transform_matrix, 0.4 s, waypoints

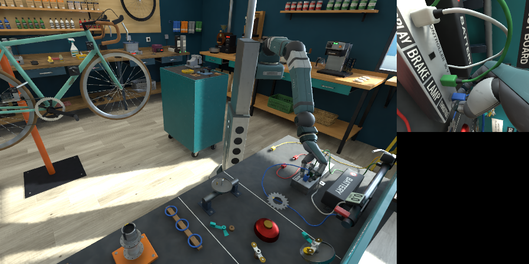R 36 -769 63, -47 -39 -79, 61 -79 3, 6, tips 15 32 124, 16 61 125, 7 44 69. Base. Camera -407 -1373 597, 1 87 -49, 100 0 2
matrix: 0.640 0.609 -0.469 0.036 0.469 -0.793 -0.389 -0.769 -0.609 0.030 -0.793 0.063; gripper: 0.006; thumb: 0.015 0.032 0.124; index: 0.016 0.061 0.125; middle: 0.007 0.044 0.069
base: 0.000 0.000 0.000

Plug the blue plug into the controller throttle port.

matrix: 0.608 0.631 -0.482 0.036 0.483 -0.776 -0.406 -0.770 -0.630 0.013 -0.776 0.082; gripper: 0.013; thumb: 0.015 0.027 0.125; index: 0.016 0.067 0.125; middle: 0.006 0.044 0.072
base: 0.000 0.000 0.001
